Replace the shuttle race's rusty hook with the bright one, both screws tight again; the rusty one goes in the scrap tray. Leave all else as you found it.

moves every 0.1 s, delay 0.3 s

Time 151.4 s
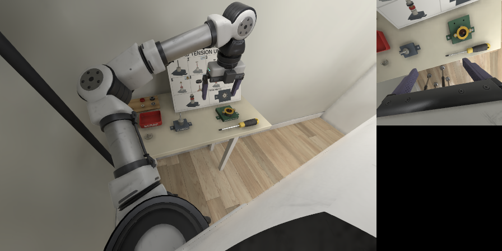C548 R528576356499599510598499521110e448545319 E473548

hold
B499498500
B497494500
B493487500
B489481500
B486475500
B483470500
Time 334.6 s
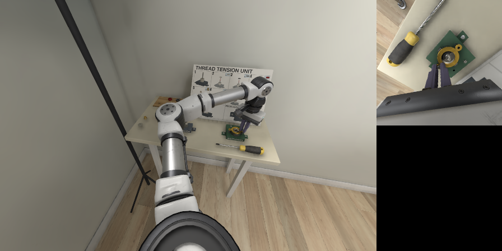C542 R571613365500600500433500574008e487570336 E501542

hold
hold
hold
R500500500
hold
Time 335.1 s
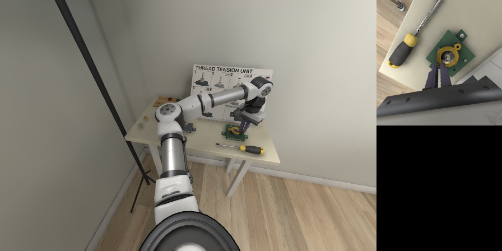C542 R571613365500600500435500576009e486570336 E501542

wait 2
R500497500
R500495501500499500500
R497494504500493500500
R494495508500488500500
R491497513500484500500
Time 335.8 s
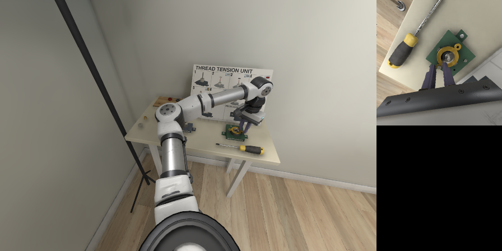C542 R571613365500600500435500576018e486570336 E501542

R489499516500483500500
R488500517500482500500
R488500517500482500500
R489500516500483500500
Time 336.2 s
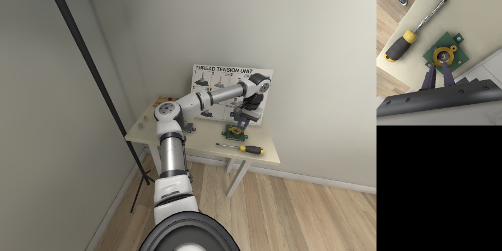C542 R569611368500600500424500565018e486568335 E501542

R489502515500483500500e497504500
R491506512500482500500
R494511509500482500500
R498514504500484500500
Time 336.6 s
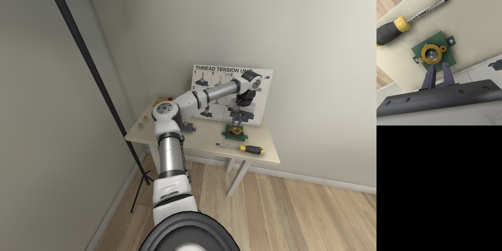C542 R564611375500600500410500543018e484568335 E501542

R500515501500486500500
R500512500500490500500
R500507500501494500500
R500503500501497500500
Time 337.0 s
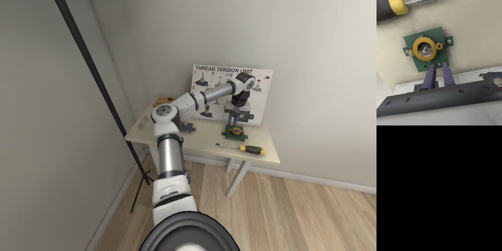C542 R561613376500600500402500518018e484568332 E501542

hold
hold
R500500500500500500482
hold
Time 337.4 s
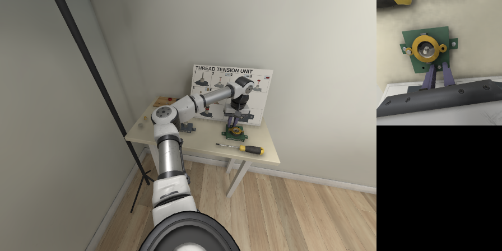C542 R562616376500600501400500507018e483570332 E501542

hold
hold
hold
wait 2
R500497500
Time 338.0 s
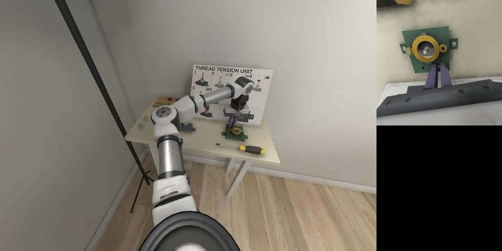C542 R562616376500600501400500507008e483570332 E501542

R500494500
R500492500
R500492500
hold
hold
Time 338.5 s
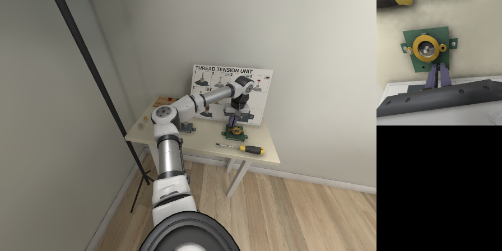C542 R561615376500600500400500507008e483569332 E501542

hold
hold
R500496500500499500500
R500491499500497500500
R497486493499493500500
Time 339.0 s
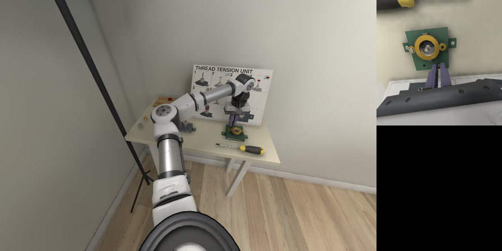C542 R561613376500600501400500507008e483568332 E501542

R493485486499490500500
R489490479500488500500
R488496475500489500500
R490501480499492500500
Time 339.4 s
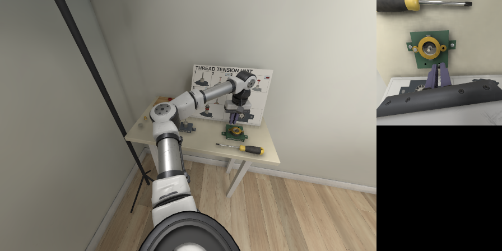C542 R561609374500600500400500499008e483566331 E501542

R494502489499495500500
R498502496
hold
hold
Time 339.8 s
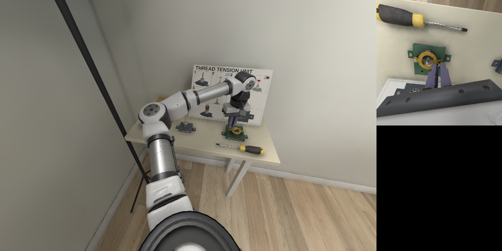C542 R556607366500600500401500486008e475565329 E501542

R500502500
R501503500
R501503500
R500503500
hold
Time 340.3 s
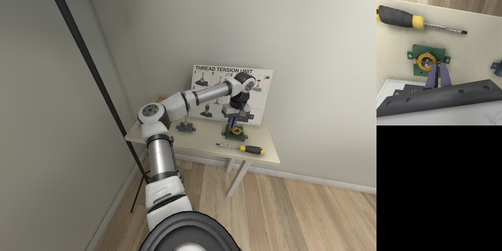C542 R556608365500600500401500485008e474565329 E501542

R500502500
R500502500
R500502500
R500502500
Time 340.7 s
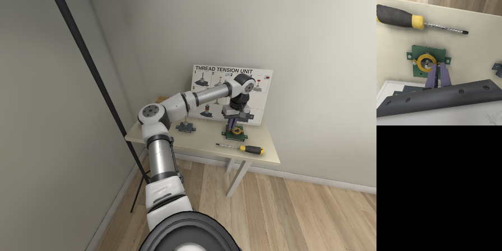C542 R556609365500600500401500485008e474566329 E501542

R500502500
hold
hold
R500501500500521500500
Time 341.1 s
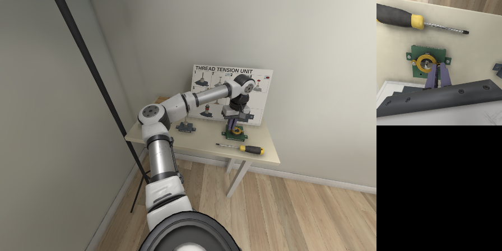C542 R556610365500600500401500485008e474566329 E501542

R500501500500543500500
R500502500500552500500
R500502500500552500500
R500502500500552500500
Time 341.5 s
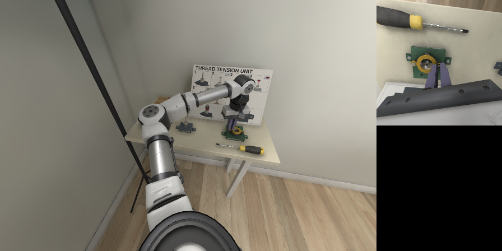C542 R556610365500600500400500496008e474567329 E501542

R500502500500549500500
R500502500500531500500
R500502500500512501500
hold
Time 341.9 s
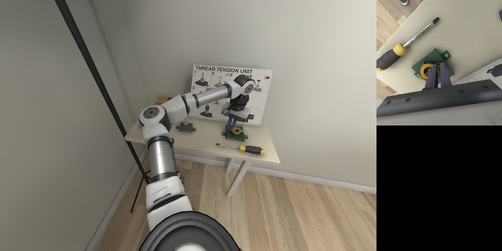C542 R556610365500600500425500566008e474568329 E501542

hold
R500502500500499500510
R500502500500499500508
hold
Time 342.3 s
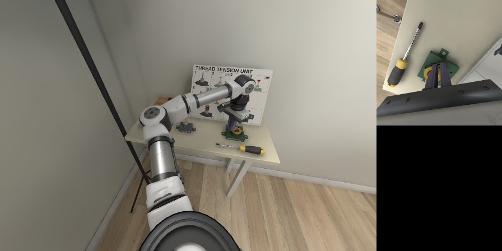C542 R556610365500600500447500585008e475568329 E501542

hold
R500499500500496500500
R500499500500477500500e500501500
R500500500500456500500
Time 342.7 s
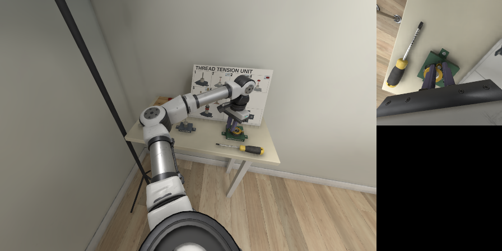C542 R556611365500600500446500584016e475569329 E501542

R500500500500446500500
R500500500500444500500
R500500500500444500500
R500500500500444500500
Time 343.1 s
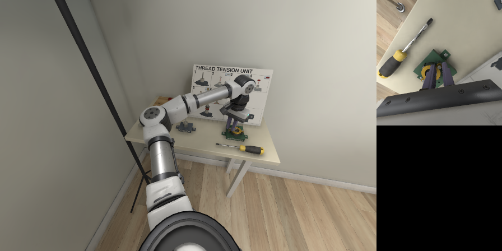C542 R556613368500600500422500563016e474571333 E501542

R500499500500444500500
R500500500500444500500e500498500
R500500500500444500500
R500500500500444500500
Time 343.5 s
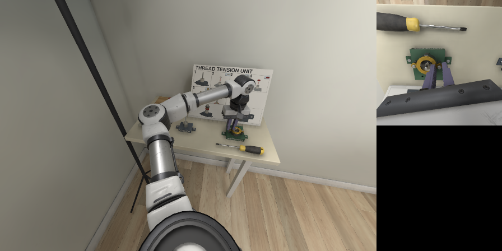C542 R556613368500600500401500486016e474568332 E501542

R500500500500444500500
R500500500500444500500
R500500500500444500500
R500499500500444500500
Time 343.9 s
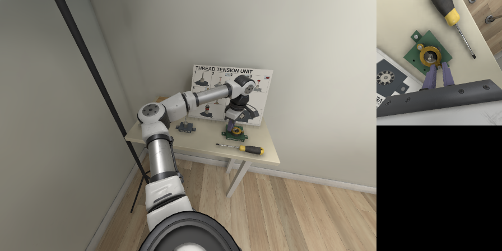C542 R556611365500600500444500417016e474565329 E501542

R500500500500444500500
R500500500500444500500
R500500500500444501500
R500500500500444501500e501494499
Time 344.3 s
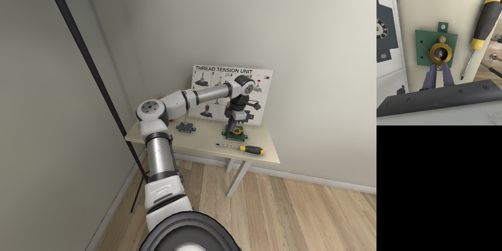C542 R556611365500600500523500403016e474561328 E501542

R500499500501444500500
R500500500501444500500
R500500500500444500500
R500500500500444500500
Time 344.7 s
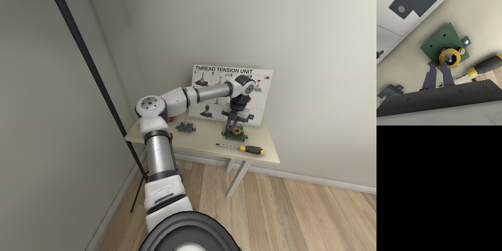C542 R556611365499600500587500451016e474558327 E501542

R500499500500444500500
R500499500500444500500
R501499500500444500500
R500500500500444500500
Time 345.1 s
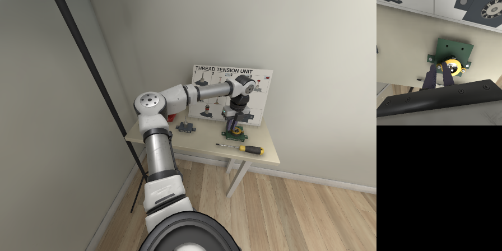C542 R556611365500600500595500531016e474554326 E501542

R500500500500444500500
R500500500500447500500
R500500500500467500500
R500500500500488500500
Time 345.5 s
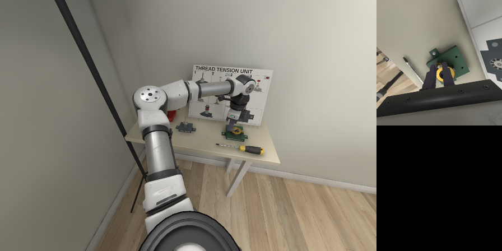C542 R556610365500600500541500591016e475548325 E501542

R500500500
R500500500500500500484
hold
hold
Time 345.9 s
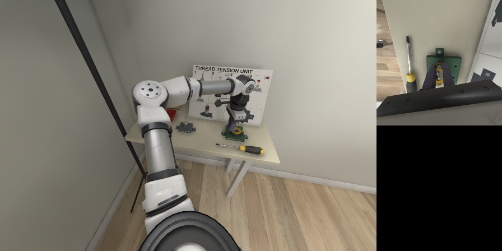C542 R556610365500600500492500600016e476545324 E501542

hold
hold
hold
R500500500500504500500e499504501
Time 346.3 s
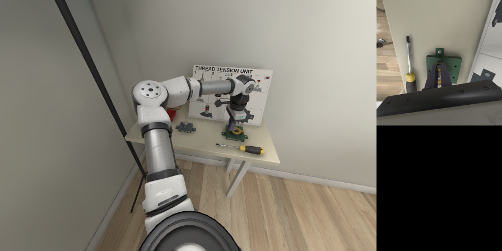C542 R556610365500600500492500600008e476545324 E501542

R500500500500523500500e497509502
R500501500500543500500
R500501500500554500500
R500501500500556500500
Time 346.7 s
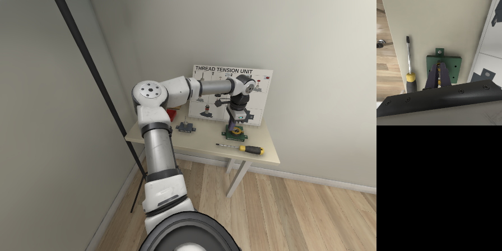C542 R556610365500600500494500600007e476545324 E501542

R500501500500556500500
R500501500500556500500
R500501500500556500500
R500501500500556500500
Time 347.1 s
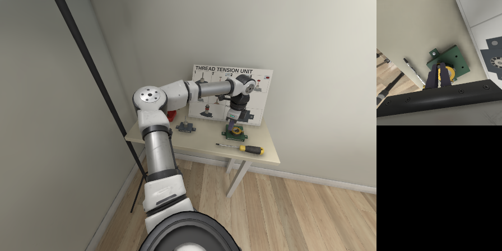C542 R556610365499600500561500579007e475550326 E501542

R500501500499556500500
R500501500499556500500
R500501500500556500500e499513503
R500501500500556500500
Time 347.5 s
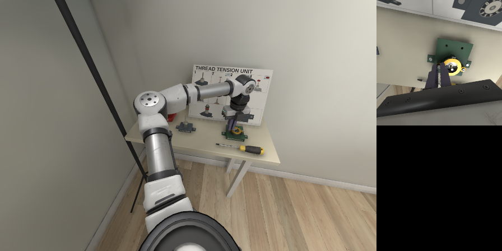C542 R556610365499600501600500508007e474554327 E501542

R501501500499556500500
R501501500499556500500
R501501500500556499500
R500501500500556499500
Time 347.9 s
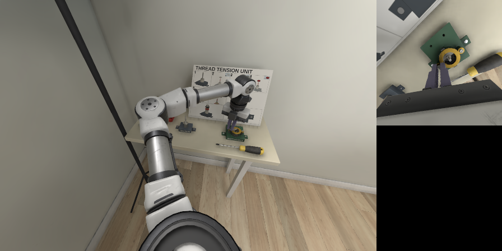C542 R556610365499600501574501432007e474559328 E501542

R500501500499556500500
R501501500499556500500
R501501500500556500500
R501501500500556500500
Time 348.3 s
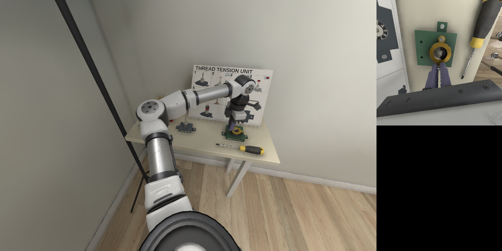C542 R556610365500600501500501400007e474562328 E501542

R501501500500557500500e502510502
R500501500499557500500
R500501499499556500500
R500501499500556500500
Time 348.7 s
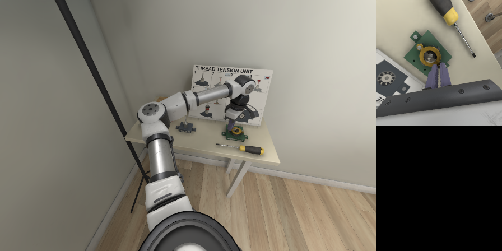C542 R556610365500600500427500432007e474565329 E501542

R501501499500556500500
R500501499499556500500
R500501499499556500500
R500502499499552500500
